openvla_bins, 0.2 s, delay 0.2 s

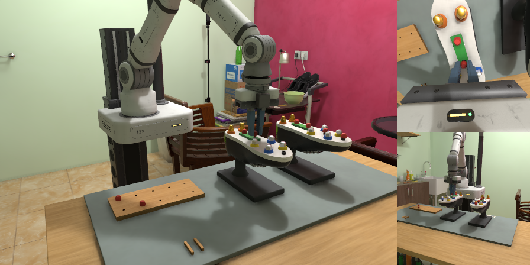R 160 -5 859, 1 95 31, 96 -10 27, 14. Base. Camera 445, -2 -95 -30

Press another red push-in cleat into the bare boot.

128 133 129 128 128 128 0 128 128 128
